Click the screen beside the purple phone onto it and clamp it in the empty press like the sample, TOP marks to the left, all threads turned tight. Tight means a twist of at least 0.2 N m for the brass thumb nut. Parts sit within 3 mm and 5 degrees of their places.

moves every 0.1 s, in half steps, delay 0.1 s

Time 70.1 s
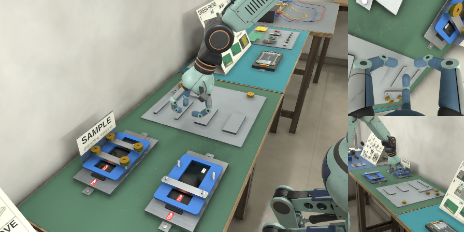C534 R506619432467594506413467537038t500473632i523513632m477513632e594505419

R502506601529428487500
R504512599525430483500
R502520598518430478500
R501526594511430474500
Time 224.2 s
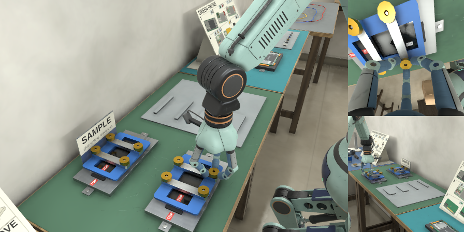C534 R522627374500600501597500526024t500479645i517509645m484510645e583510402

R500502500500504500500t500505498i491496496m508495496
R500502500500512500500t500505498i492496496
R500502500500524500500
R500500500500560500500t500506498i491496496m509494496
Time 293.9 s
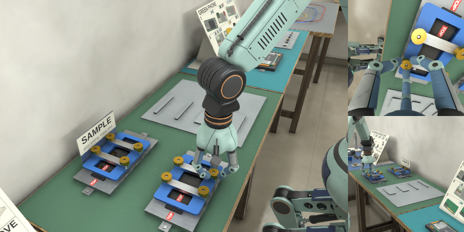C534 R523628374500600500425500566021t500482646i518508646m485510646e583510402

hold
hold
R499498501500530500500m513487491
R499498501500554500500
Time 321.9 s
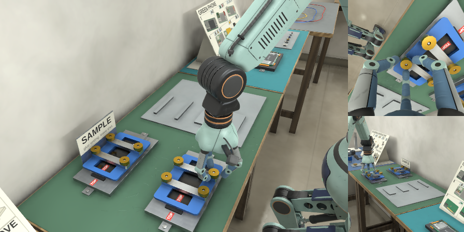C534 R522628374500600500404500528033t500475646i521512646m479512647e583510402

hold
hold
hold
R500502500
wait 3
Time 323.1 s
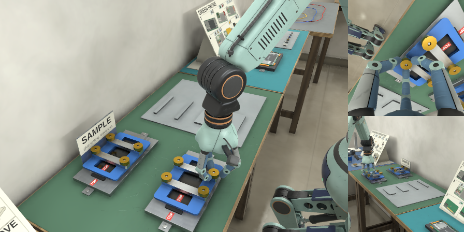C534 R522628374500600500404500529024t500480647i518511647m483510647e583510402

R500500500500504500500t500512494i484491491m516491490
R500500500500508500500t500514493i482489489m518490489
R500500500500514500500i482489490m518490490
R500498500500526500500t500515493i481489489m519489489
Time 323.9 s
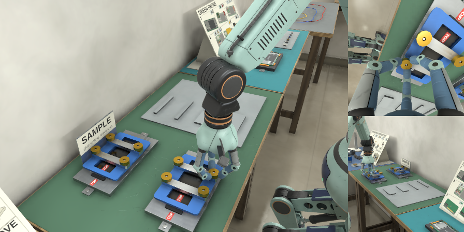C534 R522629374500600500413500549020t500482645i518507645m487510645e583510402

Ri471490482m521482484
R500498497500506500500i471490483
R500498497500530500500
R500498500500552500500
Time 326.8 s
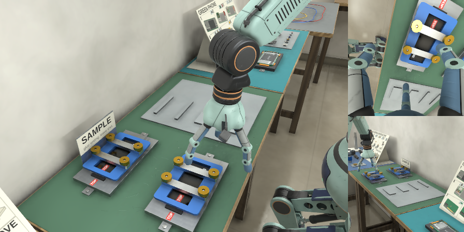C534 R525615379492600499414494550142t500420647i570540647m431540647e596503408

R517474525507428510500
R516474526508426512500t500499500
R516476526509426510500
R516476526511428512500t500501500
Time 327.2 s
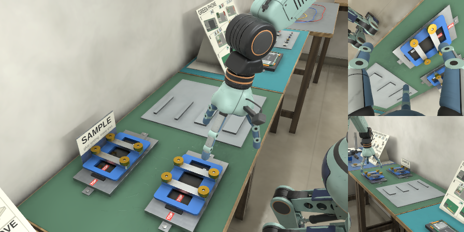C534 R528610384485599498401485504142t500417647i571541646m430541647e604500411

R514476525512428513500
R516476523514432512500
R515478522514440509500
R512482519512446508500
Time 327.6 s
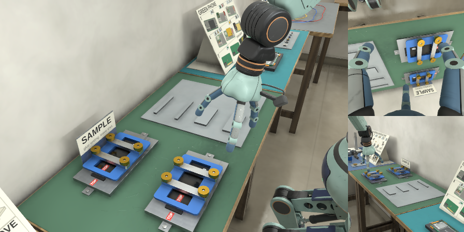C534 R532604390476597497418478448142t500418647i571541646m430541647e617497415

R509486516510456508500
R508488512508466506500
R505490509507476505500
R503494506506484503500
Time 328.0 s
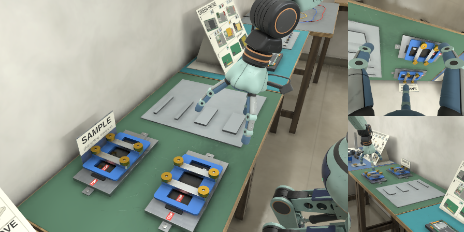C534 R533601393472596496435478427142t500418647i571541646m430541647e622496416

hold
R500500500500498500500
R500500500
hold
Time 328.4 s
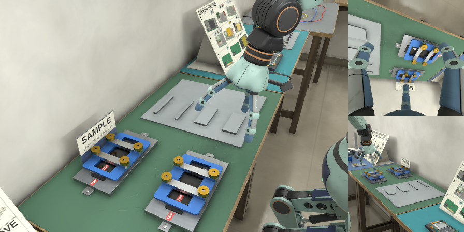C534 R533601393472596496439479424142t500418647i571541646m430541647e623496416

hold
hold
hold
hold
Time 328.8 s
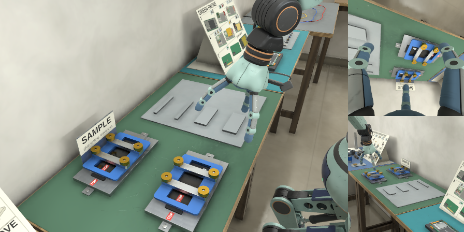C534 R533601393472596496439479424142t500418647i571541646m430541647e623496416

hold
hold
hold
hold
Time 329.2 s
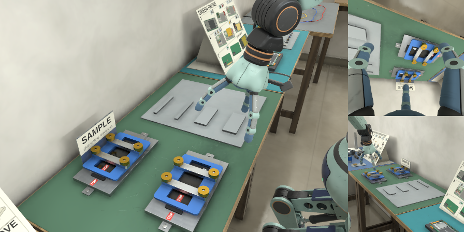C534 R533601393472596496439479424142t500418647i571541646m430541647e623496416

done
